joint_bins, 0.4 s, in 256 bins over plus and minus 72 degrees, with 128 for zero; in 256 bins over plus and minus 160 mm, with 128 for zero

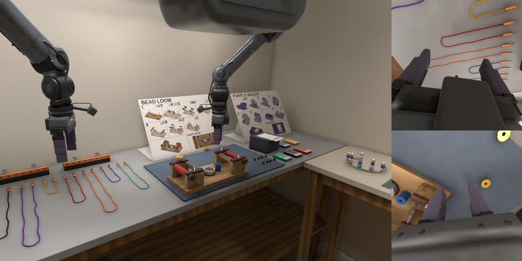R joints 72 47 -124 102 -45 -20 -82, 349 -279 107, 0 0 -100, 67 -74 0, 42. L joints 85 51 -130 103 -47 -12 -156, 390 323 160, 0 0 -100, 91 -41 0, 94. Torso joints 776. Base. Camera -459 417 457, 78 -56 -28, -57 -82 2

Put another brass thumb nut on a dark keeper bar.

118 133 132 106 137 139 106 113 128 128 128 128 128 128 128 255 128 128 128 128
